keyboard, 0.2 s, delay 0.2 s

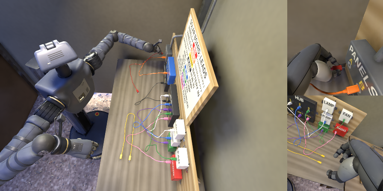R -219 753 215, 3 97 26, 99 0 -12, 24, tips 15 20 125, 15 74 125, 7 43 74, -10 40 66, -21 39 60. L 197 918 1088, 63 77 4, 7 0 -100, 1, tips 13 -35 125, 17 -58 126, 6 -45 62, -10 -43 55, -22 -42 51. Base. Camera 1116, 4 83 56, 100 -5 0

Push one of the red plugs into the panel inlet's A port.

R> x1 L> d4 r3 q2 x1
